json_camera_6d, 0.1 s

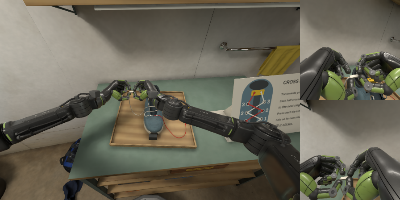R -78 -40 592, -84 14 53, 10 -91 40, 0, tips 17 37 107, 19 52 109, 7 45 63, -10 43 55, -22 42 50. L -89 -37 596, 84 20 51, 3 92 -39, 3, tips 17 -34 106, 18 -60 108, 6 -43 74, -10 -40 66, -22 -39 59. Base. Camera 572, 0 -71 -71
{"right": {"position": [-0.078, -0.040, 0.592], "rotation": [-0.537, -0.386, -0.750, 0.100, -0.912, 0.397], "gripper": 0.000, "thumb": [0.017, 0.037, 0.107], "index": [0.019, 0.052, 0.109], "middle": [0.007, 0.045, 0.063], "ring": [-0.010, 0.043, 0.055], "little": [-0.022, 0.042, 0.050]}, "left": {"position": [-0.089, -0.037, 0.596], "rotation": [0.549, -0.343, -0.762, 0.027, 0.919, -0.394], "gripper": 0.003, "thumb": [0.017, -0.034, 0.106], "index": [0.018, -0.060, 0.108], "middle": [0.006, -0.043, 0.074], "ring": [-0.010, -0.040, 0.066], "little": [-0.022, -0.039, 0.059]}, "base": [0.000, 0.000, 0.000]}

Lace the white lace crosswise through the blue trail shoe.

{"right": {"position": [-0.078, -0.040, 0.592], "rotation": [-0.537, -0.386, -0.750, 0.100, -0.912, 0.397], "gripper": 0.000, "thumb": [0.019, 0.049, 0.100], "index": [0.021, 0.042, 0.101], "middle": [0.007, 0.045, 0.063], "ring": [-0.010, 0.043, 0.056], "little": [-0.021, 0.042, 0.050]}, "left": {"position": [-0.089, -0.037, 0.596], "rotation": [0.549, -0.343, -0.762, 0.027, 0.919, -0.393], "gripper": 0.002, "thumb": [0.017, -0.036, 0.106], "index": [0.018, -0.057, 0.108], "middle": [0.006, -0.043, 0.075], "ring": [-0.010, -0.040, 0.066], "little": [-0.021, -0.039, 0.059]}, "base": [0.000, 0.000, 0.000]}
